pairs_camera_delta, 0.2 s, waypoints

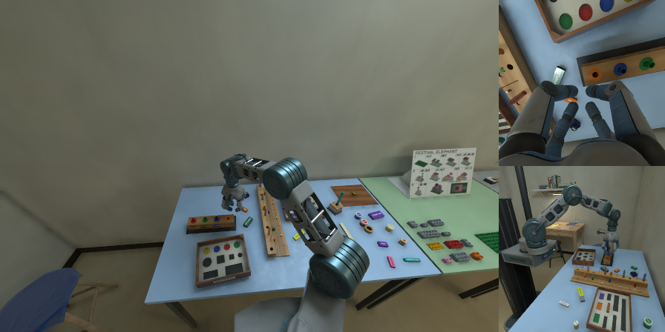R -76 207 854, 0 79 62, -60 -49 63, 26, tips 0 -23 158, 23 0 158, 0 23 158, -22 0 157. Base. Camera 1570, 0 -79 -61

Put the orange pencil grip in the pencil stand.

position x=+53 y=-10 z=+10 rotation rx=-0.5 ry=-3.3 rz=-2.4 thumb thumb_x=+0 thumb_y=-1 thumb_z=+0 index index_x=+1 index_y=+0 index_z=+0 middle middle_x=+0 middle_y=+0 middle_z=+0 ring ring_x=-1 ring_y=+0 ring_z=+0
